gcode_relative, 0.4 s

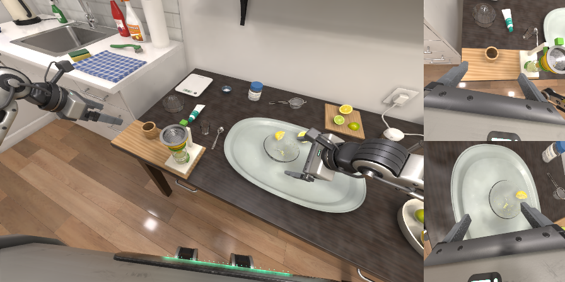R 405 -232 150, 52 26 -81, 84 -33 44, 110. L 456 388 226, 51 -32 -80, -53 -85 0, 110. Base. Head 6 52. Camera 114 8 565, 61 7 -79, 11 -99 0

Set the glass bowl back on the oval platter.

T1 G91 G1 X-2.1 Y-1.3 Z6.1
T2 G91 G1 X0.0 Y0.0 Z0.0 A0.0 B0.0 C0.0 S110.0
